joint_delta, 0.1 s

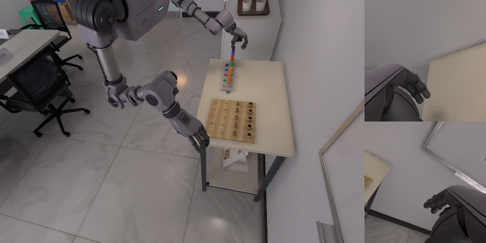R joints -11 4 136 2 -88 3, 382 -277 241, 0 0 -100, 100 0 0, 96, tips 15 -12 123, 26 105 124, 5 106 125, -16 106 122, -40 102 103. L joints -38 48 122 0 -67 82, 312 484 169, 0 -1 -100, -70 -72 1, 47, tips 14 -15 124, 23 -77 125, 5 -78 126, -11 -40 66, -27 -37 59. Torso joints 553. Base. Camera 606 -638 849, -37 52 -77, 87 48 -10

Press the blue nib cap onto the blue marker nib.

R500505504503495503500 L502478490474507489498t502497502i500500500r500500499l500500500 T498 B500500500
